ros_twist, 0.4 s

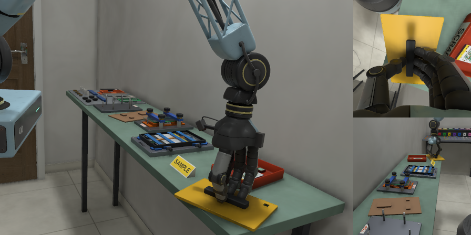R 635 -153 31, -3 -3 -100, 78 62 -4, 16, tips 0 -26 175, 30 13 177, 0 13 178, -30 13 178. Camera 334 -782 360, 25 94 -23, 97 -23 8

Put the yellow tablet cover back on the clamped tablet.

twist: {linear: {x: 0.000, y: 0.000, z: 0.044}, angular: {x: 0.00, y: 0.00, z: 0.00}}
gripper: {position: 0.001}
thumb: {thumb_x: 0.000, thumb_y: 0.000, thumb_z: 0.000}
index: {index_x: 0.000, index_y: 0.000, index_z: 0.000}
middle: {middle_x: 0.000, middle_y: 0.000, middle_z: 0.000}
ring: {ring_x: 0.000, ring_y: 0.000, ring_z: 0.000}
